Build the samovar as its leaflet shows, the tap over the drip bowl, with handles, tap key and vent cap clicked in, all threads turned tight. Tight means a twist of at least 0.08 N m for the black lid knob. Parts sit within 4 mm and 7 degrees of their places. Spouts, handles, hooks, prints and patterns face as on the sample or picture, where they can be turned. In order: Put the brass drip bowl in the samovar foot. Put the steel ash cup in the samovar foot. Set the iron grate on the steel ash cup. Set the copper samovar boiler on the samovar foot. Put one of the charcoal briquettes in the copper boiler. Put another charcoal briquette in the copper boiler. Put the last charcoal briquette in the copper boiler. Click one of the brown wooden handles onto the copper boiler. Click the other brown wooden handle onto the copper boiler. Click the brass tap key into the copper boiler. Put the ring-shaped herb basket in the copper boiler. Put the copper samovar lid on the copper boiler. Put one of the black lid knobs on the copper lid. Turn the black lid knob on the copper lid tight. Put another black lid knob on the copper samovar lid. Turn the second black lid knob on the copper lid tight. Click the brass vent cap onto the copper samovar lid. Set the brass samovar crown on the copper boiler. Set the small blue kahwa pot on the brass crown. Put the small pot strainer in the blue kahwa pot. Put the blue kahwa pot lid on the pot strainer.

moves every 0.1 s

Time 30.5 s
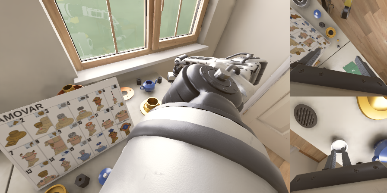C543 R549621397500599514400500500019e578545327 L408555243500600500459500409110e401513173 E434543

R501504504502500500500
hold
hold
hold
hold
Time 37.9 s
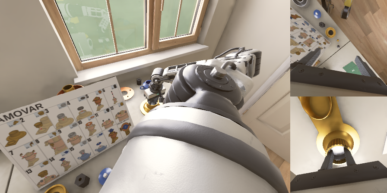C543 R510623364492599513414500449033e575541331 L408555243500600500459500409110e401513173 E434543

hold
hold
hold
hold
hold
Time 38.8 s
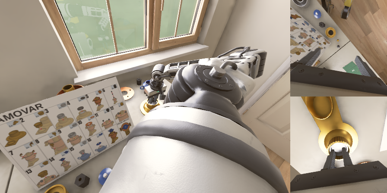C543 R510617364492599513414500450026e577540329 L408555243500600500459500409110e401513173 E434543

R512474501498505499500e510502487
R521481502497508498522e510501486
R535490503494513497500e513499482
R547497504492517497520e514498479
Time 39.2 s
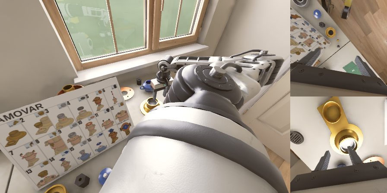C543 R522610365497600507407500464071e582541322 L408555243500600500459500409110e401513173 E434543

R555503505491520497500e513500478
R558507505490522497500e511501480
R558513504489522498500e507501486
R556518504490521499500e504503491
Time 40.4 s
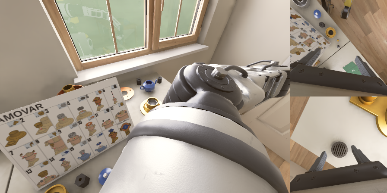C543 R566625368495598481402500521079e586545314 L408555243500600500459500409110e401514173 E434543

hold
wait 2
R499503500
R499507501
R499511501
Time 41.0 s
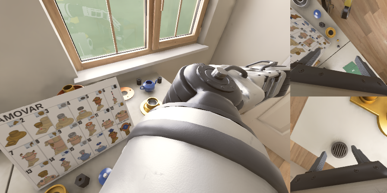C543 R566626368496598481402500521079e585545314 L408555243500600500459500409110e401514173 E434543

R499513501e497508503
R500511501e497509503
R500507500
hold
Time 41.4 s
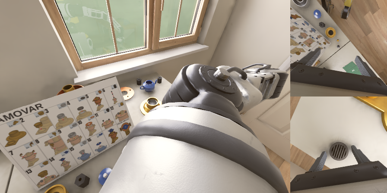C543 R566631369495598481402500521079e584548315 L408555243500600500459500409110e401513173 E434543

R500501500
R500500500500500499460
R500500500500500499460
R500500500500500500460
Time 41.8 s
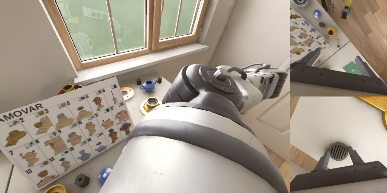C543 R566631369496598481402501521057e584548315 L408555243500600500459500409110e401513173 E434543

R500500500500500500490
R500500500500500500490
R500500500500500500490
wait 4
R500495500500501500500
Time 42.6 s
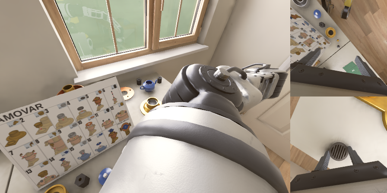C543 R566631369496598481402500521057e584548315 L408555243500600500459500409110e401513173 E434543

R498489500500502500500
R493481499500506500500
R487476498500511500500
R479478498500517500500e503495496
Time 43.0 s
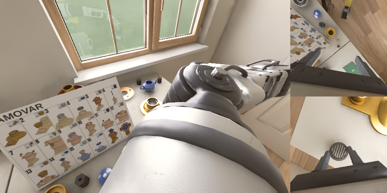C543 R562622368494598481406501533057e586544314 L408555243500600500459500409110e401513173 E434543

R473482497499523500500e502501495
R469484497500527501500
R467485497500529501500
R466485497500530500500
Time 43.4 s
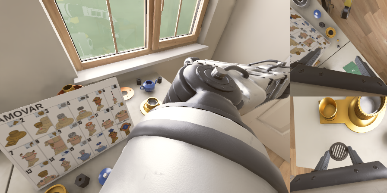C543 R548616367487598485427500568057e586544312 L408555243500600500459500409110e401513173 E434543

R465485497500530500500e500502499
R465486498500531500500e499503501
R466487498500531501500e499503501
R466490497500530501500e498503503
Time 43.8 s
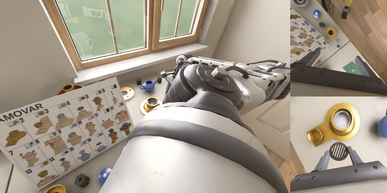C543 R533610366482598493464500593057e586545312 L408555243500600500459500409110e401514173 E434543

R466493497500530500500e496502507
R466496498499530500500e495504509
R468498498499530500500e494503511
R471500498500528500500e494502511
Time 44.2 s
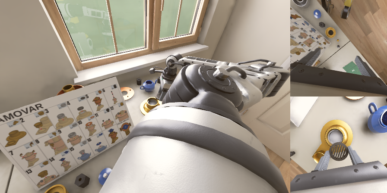C543 R519608365480598501507501600057e584546316 L408555243500600500459500409110e401513173 E434543

R474501498500524500500e493504511
R479504498500519501500
R484507499500515501500
R490508499500511500500
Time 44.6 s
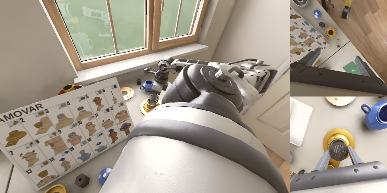C543 R511611364481598506533501594057e581547321 L408555243500600500459500409110e401513173 E434543

R494507499500506500500
R497504500500503500500
hold
R500500500
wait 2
R500501500
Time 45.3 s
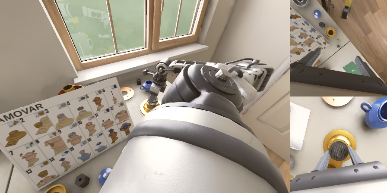C543 R510612364481598507537501593057e580547322 L408555243500600500459500409110e401514173 E434543

R500502499
R500503499
R500504499
R500505500
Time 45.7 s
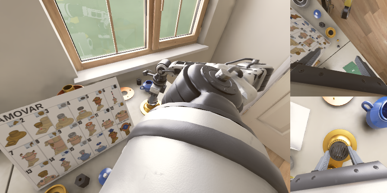C543 R509614364481598507537501593057e580547322 L408555243500600500459500409110e401513173 E434543

R500505500500499500500
R500504500
R500504500
R500504500
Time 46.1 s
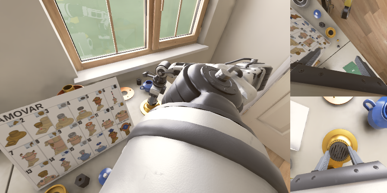C543 R509616364481598507537501593057e580547323 L408555243500600500459500409110e401513173 E434543

R500504500
R500503500
hold
hold
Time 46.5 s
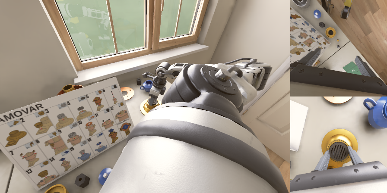C543 R509617364481598507537500593057e580547323 L408555243500600500459500409110e401513173 E434543

R500500500500500500500
hold
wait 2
R500500500500500500512
hold
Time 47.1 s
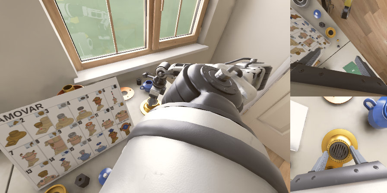C543 R509617364481598507537500593069e580547323 L408555243500600500459500409110e401514173 E434543

hold
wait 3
R500496500
R498490500499500500500
R495478500499499500500
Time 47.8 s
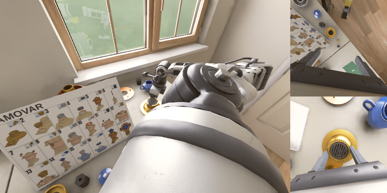C543 R509615364481598507537500593069e580547323 L408555243500600500459500409110e401513173 E434543

R490468499500498500500e498497504
R482458499500496500500e494497510
R473451500500494501500e486497519
R468448500500493500500e481492526
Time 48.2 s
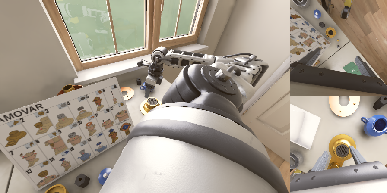C543 R502597364480598506531501595069e577545328 L408555243500600500459500409110e401514173 E434543

R467447499500493500500e476490529
R465448499500493500500e471488531
R463449500500492501503e467485531
R461452499500492501500e462482530
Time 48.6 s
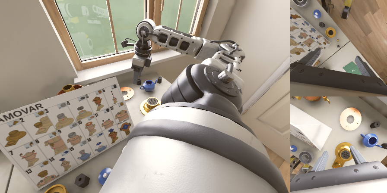C543 R489577363480598504522500598069e565540341 L408555243500600500459500409110e401513173 E434543

R459456499500491501500
R454467499500490501500
R448480498500489501500
R443493498500488501500
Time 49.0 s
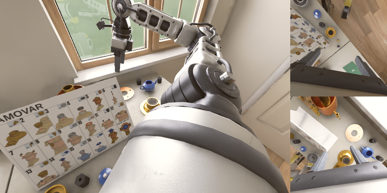C543 R467560363478598501506501600072e546530352 L408555243500600500459500409110e401513173 E434543

R439502498500487501500
R438510498500486501500
R439516498500486501500e447487505
R441521498500487502500e447491501
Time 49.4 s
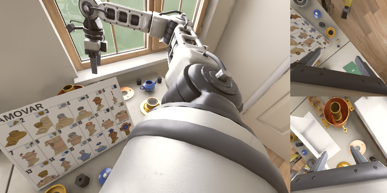C543 R440563362478597495485502599072e523523356 L408555243500600500459500409110e401514173 E434543

R441522499501487502500e445496497
R442523499501488501500e445499492
R443523499500488502500e444503488
R449522499500489502500
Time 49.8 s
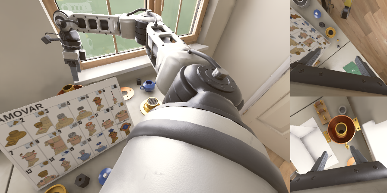C543 R415572361478597491467502594072e498522353 L408555243500600500459500409110e401513173 E434543

R456521500501490501500
R466520500501492501500
R475518500500495501500
R485514501500497501500
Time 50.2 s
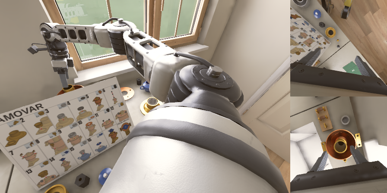C543 R400580360478597488456501590072e480527345 L408555243500600500459500409110e401513173 E434543

R492509501
R497504501
hold
hold
hold
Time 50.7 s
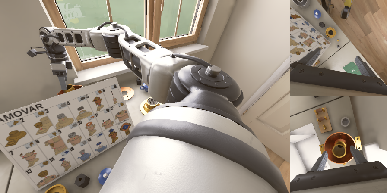C543 R397583360478597488455501589072e478528344 L408555243500600500459500409110e401513173 E434543

hold
R500505501501499500500
R500511500
R500520500501500500500
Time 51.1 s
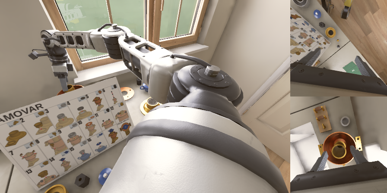C543 R397586360478597489454500589072e478529344 L408555243500600500459500409110e401514173 E434543

R500525500
R500524500
R500519500
R500514500
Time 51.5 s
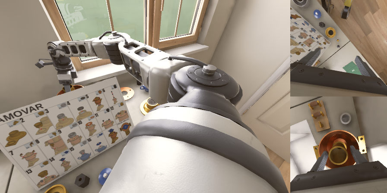C543 R397596360478597489454500589072e478533344 L408555243500600500459500409110e401513173 E434543

R500509500
R500504500
hold
R500500500500500500460
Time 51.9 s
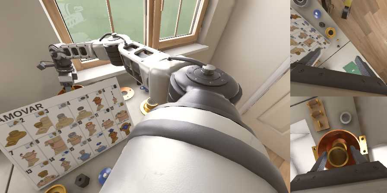C543 R397597360478597489454499589072e477535343 L408555243500600500459500409110e401513173 E434543

R500500500500500500460
R500500500500500500460
R499500501500500500490
R499500501500500500490
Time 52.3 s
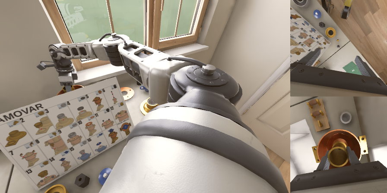C543 R397597360478597489454500589049e477535343 L408555243500600500459500409110e401513173 E434543

R500500501500500500490
hold
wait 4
R499495501
R499488501
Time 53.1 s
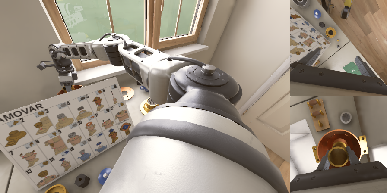C543 R398597360478597489454500589049e477535343 L408555243500600500459500409110e402513173 E434543

R500474501
R501461500501501501500
R507453504501503501500
R515455510500505500500
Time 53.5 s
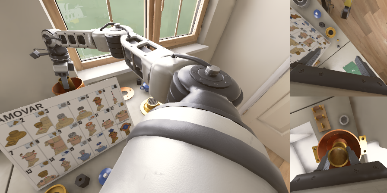C543 R399585361478597490456500590049e480529345 L408555243500600500459500409110e402513173 E434543

R525462518500509500500
R535468522500512501500
R542472524500514501500
R543473523500515500500
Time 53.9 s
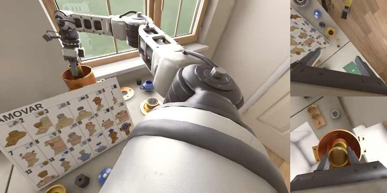C543 R415570371476597494475499597049e494523351 L408555243500600500459500409110e401513172 E434543

R544474521500516500500
R545473518500516500500
R547473515500516500500
R547473513500516501500
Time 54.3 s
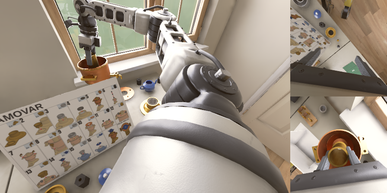C543 R435560379476597501499499600049e513521355 L408555243500600500459500409110e401513172 E434543

R547473510500516501500
R548473507500517500500
R549475503500517500500
R550478500500517500500
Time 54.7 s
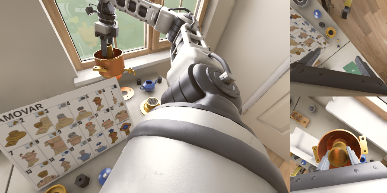C543 R456551382476597507525499597049e530522355 L408555243500600500459500409110e402513173 E434543

R552484496500518501500
R553490492500518500500
R552498489499517500500
R550505486499517500500
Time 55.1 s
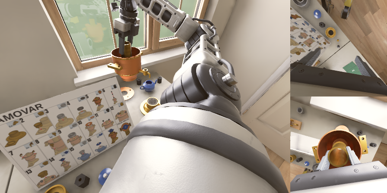C543 R476549379478597512547500588049e547530351 L408555243500600500459500409110e401513173 E434543

R548513483500516500500e536529481
R545520482500515500500e535531478
R540527481500514500500e537524473
R537531481499512499500e540512468
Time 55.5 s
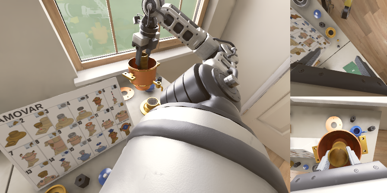C543 R497561371481597518569500573049e564542341 L408555243500600500459500409110e401513172 E434543

R533531481499510499500e539503465
R528528483500509499500
R520525487500507499500
R513521491499504500500
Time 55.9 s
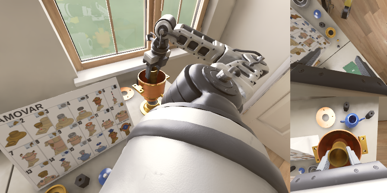C543 R507575365484597520577499564049e578544327 L408555243500600500459500409110e401514173 E434543

R508514495499502500500
R504507496
R501501498500501499500
hold
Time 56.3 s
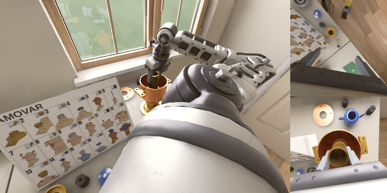C543 R509579364485597520578500563049e580545323 L408555243500600500459500409110e401514173 E434543

R501496499500500500500
hold
R500496499
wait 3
R500497499
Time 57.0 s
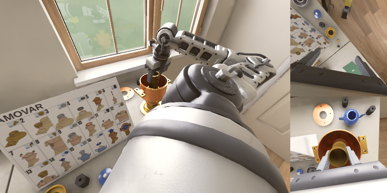C543 R509579364485597520578500563049e580545323 L408555243500600500459500409110e401514173 E434543

R500499500
R501501500
R501502499500501500500
R501502499
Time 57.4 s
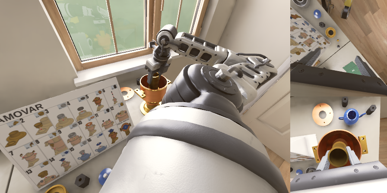C543 R509580364485597520578500562049e580545323 L408555243500600500459500409110e401514172 E434543

R500502499
R501502499
R500502499e501503499
R500502499e499504500
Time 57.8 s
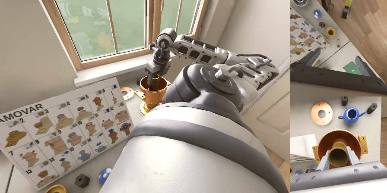C543 R509583364485597520578500562049e581545322 L408555243500600500459500409110e401514173 E434543

R500501499
R500501499
R500502499
R500502499
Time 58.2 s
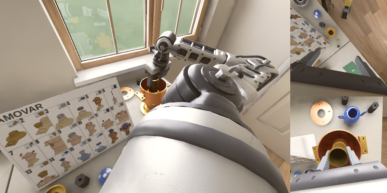C543 R509585364485597520578500562049e581546321 L408555243500600500459500409110e401513173 E434543

R500501499
R500502499
R500497499
hold
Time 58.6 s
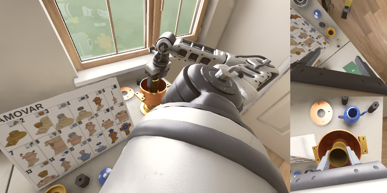C543 R509585365485597520578500562049e581546322 L408555243500600500459500409110e401514173 E434543

hold
hold
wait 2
R500500500500500500516
hold
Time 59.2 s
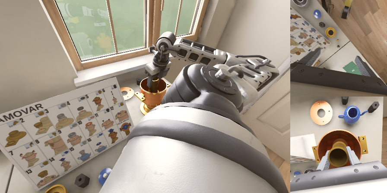C543 R509585364484597520578500562051e581546322 L408555243500600500459500409110e401513173 E434543

hold
hold
hold
hold
R500495500
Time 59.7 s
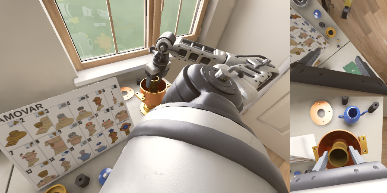C543 R509585364485597520578500562065e581545322 L408555243500600500459500409110e401514173 E434543

R500488500
R500477500
R500469501e494498509
R498468506e490498514
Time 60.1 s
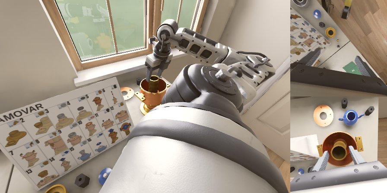C543 R509574365485597520578500562065e580545324 L408555243500600500459500409110e401514173 E434543

R495473513501499500497
R490485525
R486498536500499500497
R484515544500499501500
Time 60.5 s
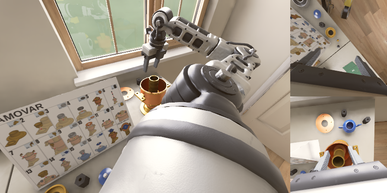C543 R504570377484597520577500563059e574541332 L408555243500600500459500409110e401514173 E434543

R483528547501499501500
R483535548502499501500
R483538547502498501500
R484540547
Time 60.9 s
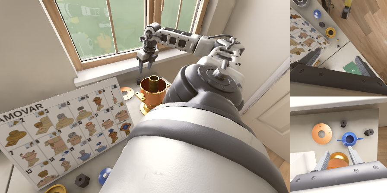C543 R498583395483596520576500565059e565537341 L408555243500600500459500409110e401513173 E434543

R484540547502499501497
R484539546502499501497
R485539544502499501500
R486537539502499500500
